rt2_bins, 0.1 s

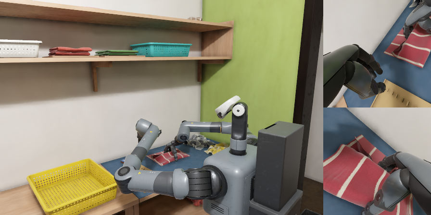R 651 -219 16, 4 -1 -100, 99 -12 4, 90, tips 16 -7 123, 28 99 124, 6 101 124, -18 102 121. L 645 6 131, 7 -4 -100, -82 57 -9, 19, tips 17 -29 124, 25 -64 125, 6 -64 124, -14 -64 121. Base. Camera -389 834 663, 72 -67 -20, -69 -73 -2

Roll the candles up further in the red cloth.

0 128 128 128 128 128 128 26 128 128 128 128 128 128 128 128 128 128 128 128 128 128 128 128 128 128 206 128 128 128 128 128 128 128 128 128 128 128 128 128 128 128
